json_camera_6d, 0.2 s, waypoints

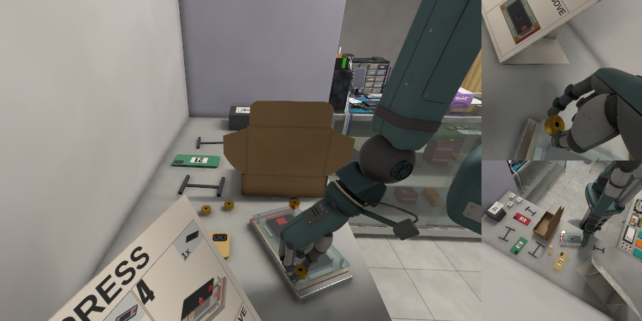R 106 192 472, -1 87 49, -99 6 -14, 4, tips 4 33 124, 26 60 126, 6 44 70. Base. Camera 452, 1 -87 -49
{"arm": {"position": [0.106, 0.192, 0.472], "rotation": [0.150, 0.481, -0.864, -0.989, 0.065, -0.135], "gripper": 0.004, "thumb": [0.004, 0.033, 0.124], "index": [0.026, 0.060, 0.126], "middle": [0.006, 0.044, 0.070]}, "base": [0.000, 0.000, 0.000]}

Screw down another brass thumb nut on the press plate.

{"arm": {"position": [0.106, 0.192, 0.473], "rotation": [0.149, 0.482, -0.863, -0.989, 0.065, -0.135], "gripper": 0.000, "thumb": [0.016, 0.042, 0.122], "index": [0.020, 0.051, 0.122], "middle": [0.006, 0.044, 0.069]}, "base": [0.000, 0.000, 0.000]}
